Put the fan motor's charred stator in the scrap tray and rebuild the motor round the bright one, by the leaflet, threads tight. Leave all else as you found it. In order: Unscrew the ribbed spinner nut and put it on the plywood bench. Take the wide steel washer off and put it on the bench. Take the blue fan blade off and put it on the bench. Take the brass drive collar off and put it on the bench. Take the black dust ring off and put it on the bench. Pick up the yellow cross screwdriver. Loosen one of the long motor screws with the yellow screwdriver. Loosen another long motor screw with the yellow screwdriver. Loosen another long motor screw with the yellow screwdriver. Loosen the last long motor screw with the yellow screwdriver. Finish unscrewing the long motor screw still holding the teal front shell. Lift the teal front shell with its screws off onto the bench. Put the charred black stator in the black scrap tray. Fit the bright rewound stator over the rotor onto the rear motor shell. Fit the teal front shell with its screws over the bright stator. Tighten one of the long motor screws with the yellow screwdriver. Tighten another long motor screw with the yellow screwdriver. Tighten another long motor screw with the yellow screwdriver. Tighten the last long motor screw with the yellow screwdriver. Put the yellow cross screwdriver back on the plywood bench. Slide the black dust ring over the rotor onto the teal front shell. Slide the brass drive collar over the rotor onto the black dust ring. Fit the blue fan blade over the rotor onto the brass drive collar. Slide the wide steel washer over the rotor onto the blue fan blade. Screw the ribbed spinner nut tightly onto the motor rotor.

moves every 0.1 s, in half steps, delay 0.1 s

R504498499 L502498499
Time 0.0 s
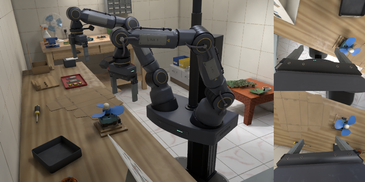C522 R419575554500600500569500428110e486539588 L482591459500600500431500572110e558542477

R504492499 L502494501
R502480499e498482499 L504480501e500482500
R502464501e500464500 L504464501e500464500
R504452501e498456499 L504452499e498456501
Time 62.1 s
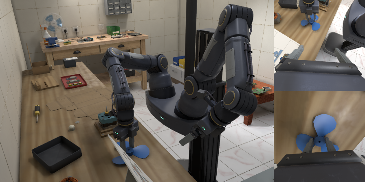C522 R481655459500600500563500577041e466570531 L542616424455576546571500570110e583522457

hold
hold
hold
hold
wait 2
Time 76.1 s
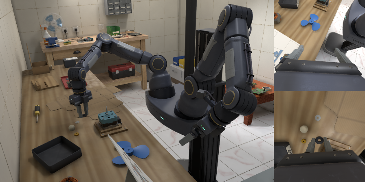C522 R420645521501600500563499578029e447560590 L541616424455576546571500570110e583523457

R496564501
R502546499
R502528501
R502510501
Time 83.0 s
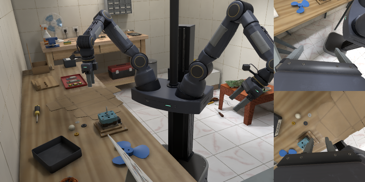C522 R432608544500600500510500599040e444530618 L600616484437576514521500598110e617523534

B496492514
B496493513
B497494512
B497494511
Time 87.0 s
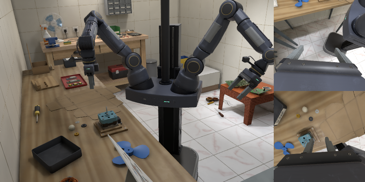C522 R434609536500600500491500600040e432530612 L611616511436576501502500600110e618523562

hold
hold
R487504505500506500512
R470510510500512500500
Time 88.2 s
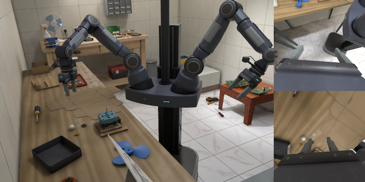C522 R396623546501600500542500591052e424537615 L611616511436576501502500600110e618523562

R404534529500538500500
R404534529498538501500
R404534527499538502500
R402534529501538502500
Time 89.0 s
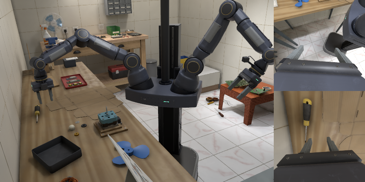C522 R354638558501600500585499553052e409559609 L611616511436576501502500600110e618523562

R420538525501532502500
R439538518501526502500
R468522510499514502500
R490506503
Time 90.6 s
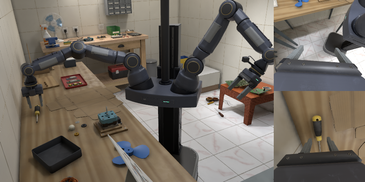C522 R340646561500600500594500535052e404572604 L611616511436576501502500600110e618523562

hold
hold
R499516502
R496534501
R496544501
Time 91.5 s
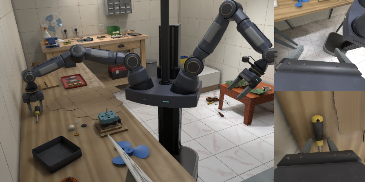C522 R339657561500600500594500535052e403578603 L611616511436576501502500600110e618523562

hold
R501498502
R501498502500500500460
R502498501500500500460
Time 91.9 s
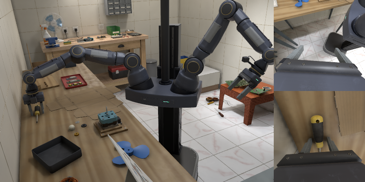C522 R339658561500600500594500535052e403578602 L611616511436576501502500600110e618523562

R502498499500500500460
hold
hold
R501498502500500500461
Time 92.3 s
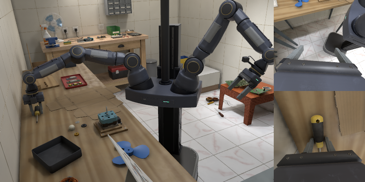C522 R339658561500600500594500535028e403578602 L611616511436577501502500600110e618523562

hold
hold
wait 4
R502484501
R502464501
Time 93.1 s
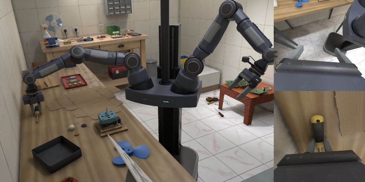C522 R339657561500600500594500535027e403578602 L611616511436577501502500600110e618523562

R502434501
R506414500
R522412496
R545424488e520436522
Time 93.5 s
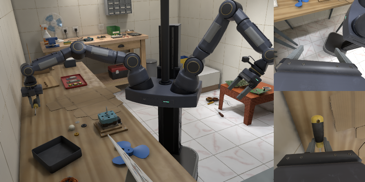C522 R341642561500600500594500535027e405568604 L611616511436577501502500600110e618523562

R572444481e527428532
R591458476e533426533
R603464473
R601466474
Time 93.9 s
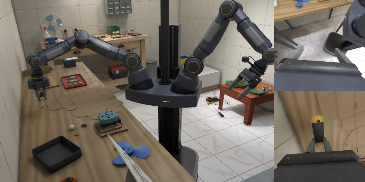C522 R356633557500600500594500535027e410556609 L611616511436577501502500600110e618522562

R603468473
R603466473
R603466473
R601466474
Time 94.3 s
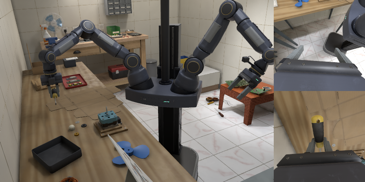C522 R378626551500600500594500535027e419542612 L611616511436577501502500600110e618523562

R601468474
R603466473e536466505
R599466474
R599466474
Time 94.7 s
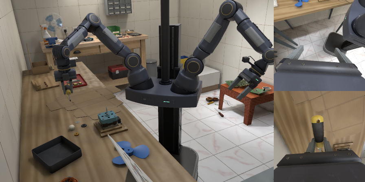C522 R400619545500600500594500535027e428533612 L611616510436576501502500600110e618523562

R603466473
R603468473
R595470477
R588470479
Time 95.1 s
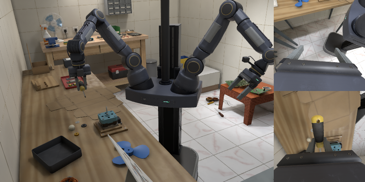C522 R422612539500600500594500535027e435527612 L611616510436576501502500600110e618523562

R566476485
R543486489
R520494497
hold
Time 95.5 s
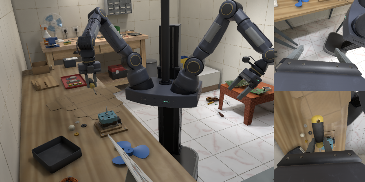C522 R434608536500600500594500535027e439525610 L611616510436576501502500600110e618523562

hold
hold
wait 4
R499498502 B501501497
B503506489
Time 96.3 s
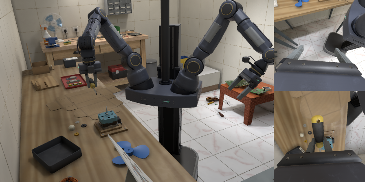C522 R434608536500600500594500535027e439525611 L611616510436576501502500600110e618523562

B507512478
B511518466
B514524455
B517529446
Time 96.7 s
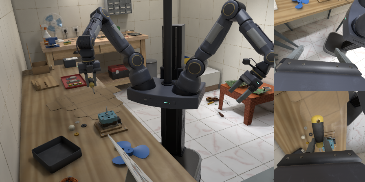C522 R432608540500600500597500526027e444525613 L606616497436577507511500599110e618523548

B520533438
R501500502 B523536430
B525539425
B526540423
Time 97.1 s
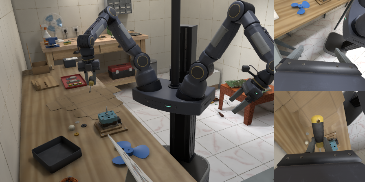C522 R431608548500600500600500506027e457525617 L593616471439576520531500595110e614523518

B527541421
B526539423
B526539423
B523536430
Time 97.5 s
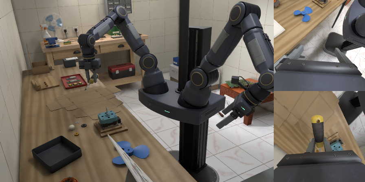C522 R431608557500600500598500482027e473525618 L570616444445576534553500585110e602523485

R501498502 B520533437
B518529444
B515524454
B512519464
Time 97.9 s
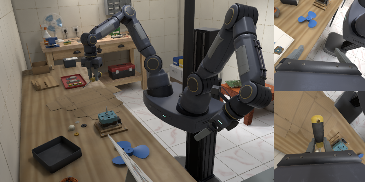C522 R432608563500600500595500467027e482525617 L552616430451576542565500576110e592523468

B508513475
B504507486
hold
hold
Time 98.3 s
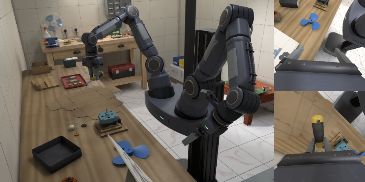C522 R433608565500600500592500461027e487525616 L544616425454576545570500571110e584523458

hold
hold
R508498490506510498500
R517498477513522495500 L501498504500502500460
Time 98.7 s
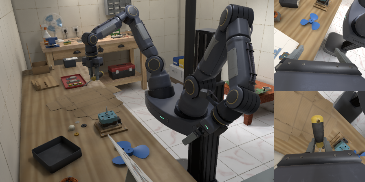C522 R433608565501600502591500459027e486525616 L544616425454576545570500572110e584523458

R526498458521538486500 L494492510498506499460
R533498444526550481500 L484486517495514497460
R539498434529556476500 L467474531492530494460
R542498431526556473500 L451462544489542490465
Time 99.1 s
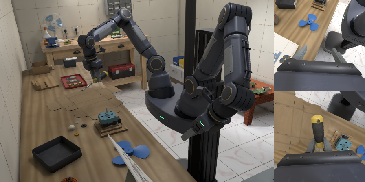C522 R439608553517597517572500431027e473530605 L540614429461579548578500563073e582521461

R542496431524556471500 L441454552485550489500
R544496431521558468500 L438450557482554492500
R544494429516558467500 L438450555480556495500
R543494427512558466500e460538459 L437450553480556495500
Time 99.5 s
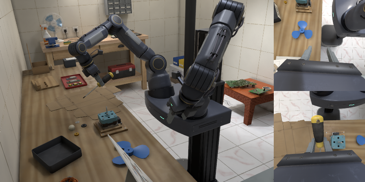C522 R449607538547586519537500407027e461538591 L526603440486587547596501528053e579518467

R543494425507556465500 L437450551481554497500
R542494423505556464500 L435450552481552499500
R541492419500558461500 L433450552482554501500
R537492420496556462500 L434452548482554503500
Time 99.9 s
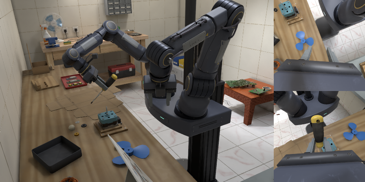C522 R456606523570572501501500400027e457543587 L514594449503593537600500493053e578518466

R535492419493556465500 L432450549481554507500
R532490417489556466500 L432450549482554509500
R530490418485558467500e489516530 L431452551484552508500e441530441
R530490416481558466500 L427456552484554510500e426532445
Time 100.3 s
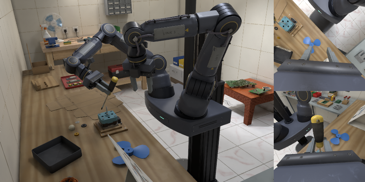C522 R465605502579547461456500410027e453548589 L497582461511598518586500449053e569524452

R528490418475558469500 L425470553485554512500e415530460
R526490417474558472500 L421480555485554514500
R523490420473558476500 L421492555488552516500
R521490422472556478500 L427498552491548515500
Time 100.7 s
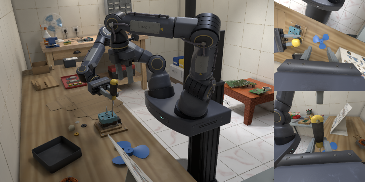C522 R470603484563520425424500435027e450554595 L480578472506600504559500420053e550530446

R516492442476546486500 L446500539495534512500
R509494465483532492500 L467500523496520509500
R508496483491518496500 L487498512497510505500
hold
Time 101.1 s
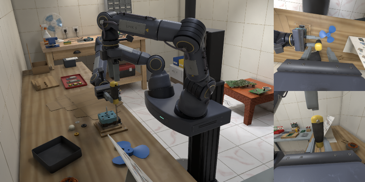C522 R472601475544505410410501456027e444568600 L471578478500600500544500410053e542532446

R502498501499500502500
L502500499
hold
hold
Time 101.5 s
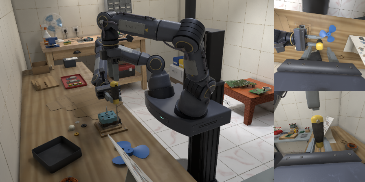C522 R472601475543505410410500456027e444568600 L471578478500600500544500410053e541532446

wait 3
L504498499
hold
hold
L502500501
hold
L502502501
L502518501
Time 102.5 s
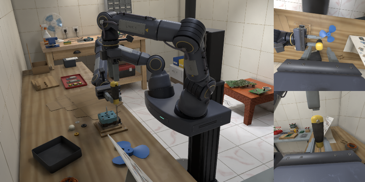C522 R472601475543505410410500456027e444568600 L471578477500600500544500410053e542532446

L502536499
R502500499 L502548499
L502554499
L501556502
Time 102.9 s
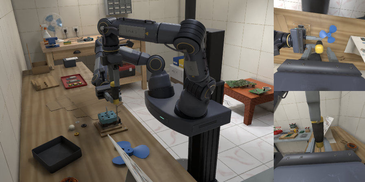C522 R472602475544505410410500456027e444568600 L471586477500600500544500410053e542534444

L502554501
L502544501
L502528499
L502512501
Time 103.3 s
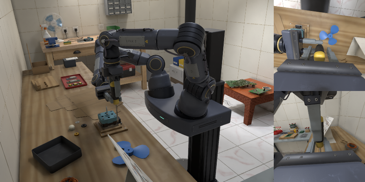C522 R472602475543505410410500456027e444568600 L471597477500600500544500410053e541535443

L502502501e498508492
hold
L502498499500500500460
L502498501500500500460
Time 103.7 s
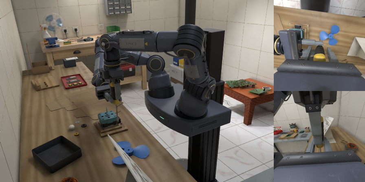C522 R472602475543505410410500456027e444568600 L471598477500600500544500410053e541536442

L502498501500500500460
hold
L502500499500500500460
L501500502501500502471
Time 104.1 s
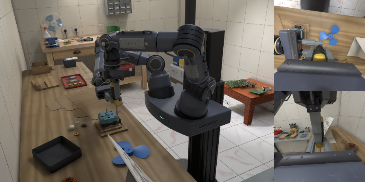C522 R472602475543505410410500456027e444568600 L471598477500600500544500410029e541536442

hold
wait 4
R504498501500500500523
hold
L502498501500500500500
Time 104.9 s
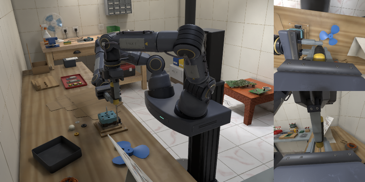C522 R472602475543505410410500457027e444568600 L471598477500600500544500410029e541536442

hold
hold
hold
hold
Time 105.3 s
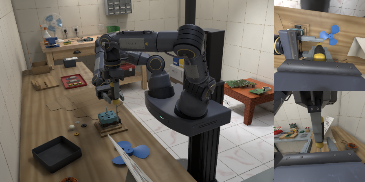C522 R472602475543505410410500456050e444568600 L471598477500600500544500410029e541536442

R500498500
hold
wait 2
R495498514
R489498530
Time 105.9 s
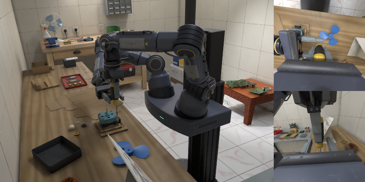C522 R472601475544505410410500456050e444567601 L471598477500600500544500410029e541536442

R478496551
R470498568 L501498504500502500500
R463504580500498500500 L499500513500510500500
R459512581500496500540 L495502528500520500500
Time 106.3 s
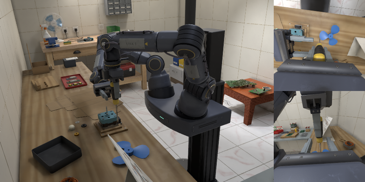C522 R466601487543505410410500457050e449562611 L471598478500600500542500409029e540537442

R453524582500492500540 L491504554500540500500
R451534583500488500540e508510531 L485504576500558500500
R449540583500486500540e501522527 L483506593500568500500
R447544584502486499540 L480508600501574502500
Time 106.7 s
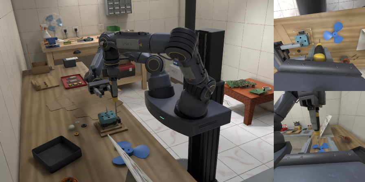C522 R457606502548505412412500452060e451562617 L469599488500600500517500401029e533539443

R447544584502486501536 L483508595501576502500
R449542583501486502500 L486508580502574499500
R449542583501488502500 L492510550502564499500
R449542581500488500500 L500510516500550500500
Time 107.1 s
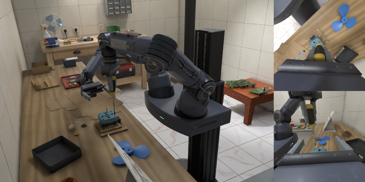C522 R444616523557506418418500443110e450569622 L464601509501600500456500410029e515546451

R452538577500488500500 L504506501501528502500
R458536569502488501500
R470526551502492501500 L502498499
R481516530500494500500
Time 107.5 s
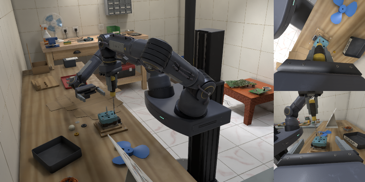C522 R434625539564507423423500436110e448576622 L464603510500600500441500419029e515547450

R491508513
hold
hold
hold
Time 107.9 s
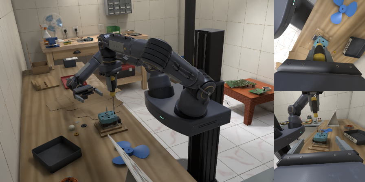C522 R432627542565507425424500435110e447578622 L464603510500600500442500419029e515547450

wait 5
R503496497
R505496497
hold
hold
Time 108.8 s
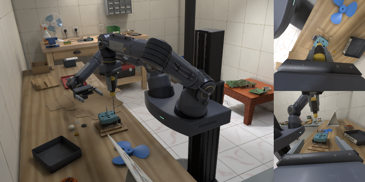C522 R432626541565507425424500435110e448577622 L464603510500600500442500419029e515547450

hold
L505504497
L507508494e498510492
L507512494
L503512497500492500500
